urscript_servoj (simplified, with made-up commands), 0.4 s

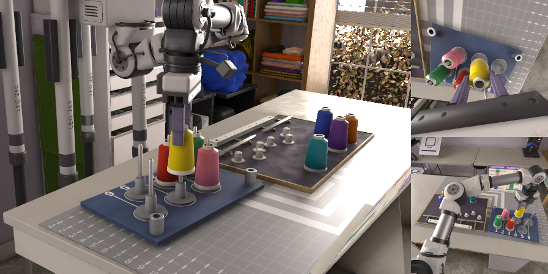R joints -3 111 88 75 71 97 80, 709 -351 148, 0 0 -100, 43 -90 0, 43. Torso joints 639. Base. Camera 1244 -1022 436, -55 77 -32, 81 59 4
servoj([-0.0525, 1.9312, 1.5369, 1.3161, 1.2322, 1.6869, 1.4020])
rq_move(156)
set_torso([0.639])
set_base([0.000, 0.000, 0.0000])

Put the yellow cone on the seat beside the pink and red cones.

servoj([-0.0707, 1.8661, 1.5802, 1.3850, 1.2823, 1.6114, 1.3731])
rq_move(179)
set_base([0.000, 0.000, -0.0001])
